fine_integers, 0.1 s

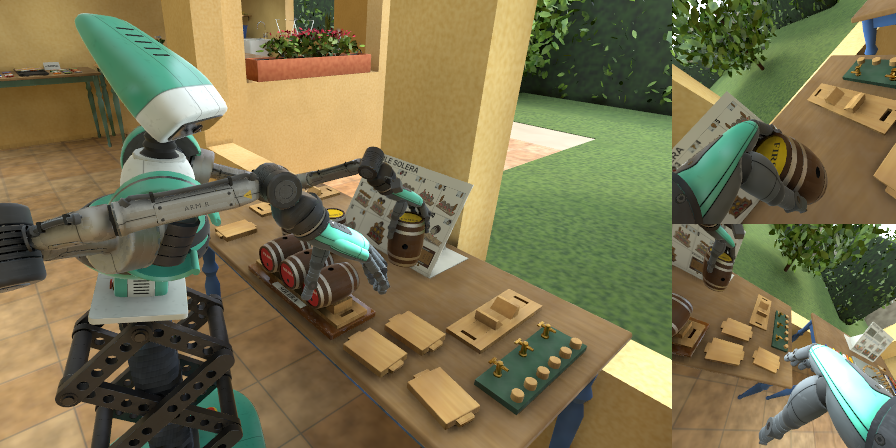R 323 -403 306, 0 0 -100, 100 0 0, 96, tips 15 -12 123, 21 106 124, 4 106 125, -13 107 122, -28 104 102. L 642 -64 192, 3 -2 -100, -100 0 -3, 88, tips 15 5 125, 21 -98 126, 4 -98 126, -13 -95 122, -27 -93 108. Base. Camera 104 -953 712, 31 84 -44, 94 -34 2
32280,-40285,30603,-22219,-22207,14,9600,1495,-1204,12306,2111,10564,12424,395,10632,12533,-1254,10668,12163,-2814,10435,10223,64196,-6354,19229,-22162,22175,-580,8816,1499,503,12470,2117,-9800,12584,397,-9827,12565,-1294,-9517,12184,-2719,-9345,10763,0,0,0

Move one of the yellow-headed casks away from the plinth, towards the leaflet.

32251,-40282,30621,-22218,-22205,-8,9600,1492,-1200,12307,2112,10562,12425,393,10631,12533,-1256,10666,12164,-2816,10434,10224,65148,-7780,15576,-22912,20785,-890,7344,1576,-4354,12247,2007,-8190,12807,480,-7785,12452,-1216,-9064,12207,-2718,-9351,10789,-7,-28,-6
